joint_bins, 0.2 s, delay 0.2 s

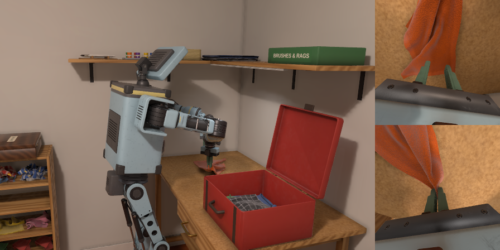R joints 84 10 -103 79 -101 73 38, 444 -16 89, 0 -1 -100, 56 -83 1, 5. L joints 87 27 -98 67 87 -75 -79, 552 202 130, -1 0 -100, -87 50 0, 36. Torso joints 517. Base. Camera -559 -1718 767, 43 88 -21, 90 -44 2

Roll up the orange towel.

128 122 128 125 128 129 125 0 128 128 128 129 128 128 128 84 128 130 129 122
